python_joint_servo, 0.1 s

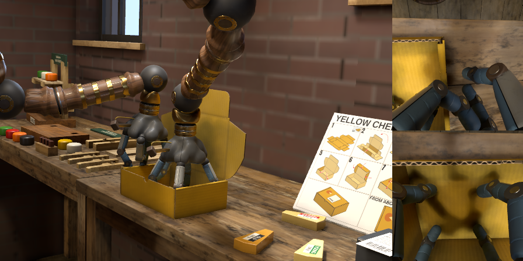R joints 23 71 -121 84 71 -58 27, 621 -48 20, 0 1 -100, 71 71 1, 101, tips 0 -62 178, 58 0 178, 0 58 178, -60 -1 177. L joints 13 16 -33 91 2 -110 -26, 607 149 59, -5 14 -99, -70 70 13, 62, tips 0 25 179, -26 0 113, -1 -57 179, -25 1 179. Torso joints 542. Base. Camera -274 -1224 452, 61 77 -16, 79 -62 4
right.servo_j([0.397, 1.231, -2.117, 1.462, 1.244, -1.007, 0.469])
right.gripper.move(0.101)
right.move_thumb(0.000, -0.062, 0.178)
right.move_index(0.058, 0.000, 0.178)
right.move_middle(0.000, 0.058, 0.178)
right.move_ring(-0.060, -0.001, 0.177)
left.servo_j([0.222, 0.274, -0.572, 1.588, 0.036, -1.914, -0.449])
left.gripper.move(0.062)
left.move_thumb(0.000, 0.025, 0.179)
left.move_index(-0.026, 0.000, 0.113)
left.move_middle(-0.001, -0.057, 0.179)
left.move_ring(-0.025, 0.001, 0.179)
torso.move(0.542)
base.move(0.000, 0.000, 0.000)

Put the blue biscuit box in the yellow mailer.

right.servo_j([0.417, 1.204, -2.125, 1.445, 1.236, -0.955, 0.431])
right.gripper.move(0.102)
right.move_thumb(0.000, -0.061, 0.179)
right.move_index(0.060, 0.000, 0.179)
right.move_middle(0.000, 0.060, 0.178)
right.move_ring(-0.061, 0.000, 0.179)
left.servo_j([0.195, 0.293, -0.596, 1.621, -0.014, -1.970, -0.421])
left.move_thumb(0.000, 0.025, 0.180)
left.move_index(-0.027, 0.000, 0.113)
torso.move(0.541)
